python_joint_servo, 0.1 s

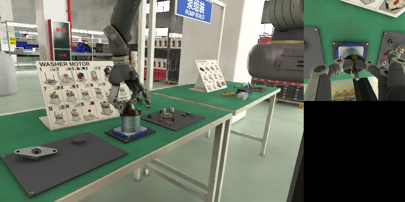R joints -38 59 -45 104 32 50 67, 581 -8 101, -6 -16 -99, -32 -93 17, 4, tips 0 -15 158, 30 100 175, 0 12 160, -30 94 176. Torso joints 879. Base. Camera 184 688 328, 37 -90 -24, -92 -39 5
arm.servo_j([-0.671, 1.022, -0.787, 1.807, 0.559, 0.866, 1.171])
arm.gripper.move(0.004)
arm.move_thumb(0.000, -0.015, 0.158)
arm.move_index(0.030, 0.100, 0.175)
arm.move_middle(0.000, 0.012, 0.160)
arm.move_ring(-0.030, 0.094, 0.176)
torso.move(0.879)
base.move(0.000, 0.000, 0.000)

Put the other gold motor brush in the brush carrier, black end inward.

arm.servo_j([-0.614, 0.983, -0.740, 1.837, 0.620, 0.822, 1.105])
arm.gripper.move(0.000)
arm.move_thumb(0.000, -0.006, 0.153)
arm.move_middle(0.000, -0.002, 0.151)
arm.move_ring(-0.030, 0.095, 0.176)
base.move(0.000, 0.000, 0.001)
